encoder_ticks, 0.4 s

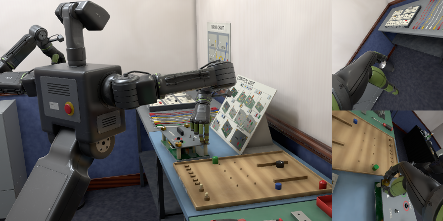R joints 98 41 -112 92 111 -106 -155, 400 -272 82, 0 0 -100, -92 -40 0, 19, tips 15 29 124, 24 63 125, 6 63 125, -10 40 66, -21 40 59. L joints 107 105 -65 117 86 -98 29, 300 501 321, 0 0 -100, -94 -35 1, 96, tips 15 12 123, 21 -106 124, 4 -106 125, -13 -107 122, -28 -104 102. Torso joints 361. Base. Camera -821 -1066 579, 75 61 -25, 62 -78 -5
3158,2518,769,3095,3307,843,283,19,15,29,124,24,63,125,6,63,125,-10,40,66,-21,40,59,3268,3237,1313,3384,3027,933,2382,96,15,12,123,21,-106,124,4,-106,125,-13,-107,122,-28,-104,102,361,0,0,2048

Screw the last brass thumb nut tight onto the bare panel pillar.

3170,2529,758,3069,3366,863,356,3,16,41,121,23,58,123,6,57,123,-10,40,61,-20,40,56,3270,3230,1321,3378,3028,922,2382,96,15,12,123,21,-106,124,4,-106,125,-13,-107,122,-28,-104,102,357,0,0,2048
